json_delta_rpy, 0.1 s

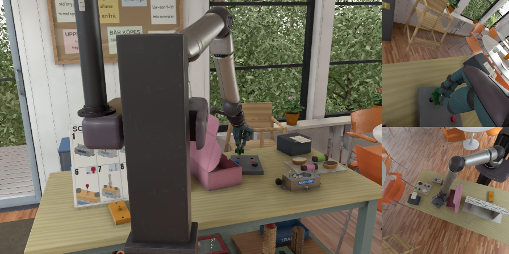R 606 -230 78, 1 2 -100, 86 -50 0, 1, tips 15 39 124, 24 55 125, 5 55 125, -10 41 57, -22 41 52. Base. Camera -823 -139 589, 96 8 -28, 8 -100 -2

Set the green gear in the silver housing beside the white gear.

{"arm": {"position": {"x": -1.0, "y": -17.9, "z": 15.9}, "rotation": {"roll": 2.0, "pitch": -1.4, "yaw": 0.3}, "grip": 0.00}}
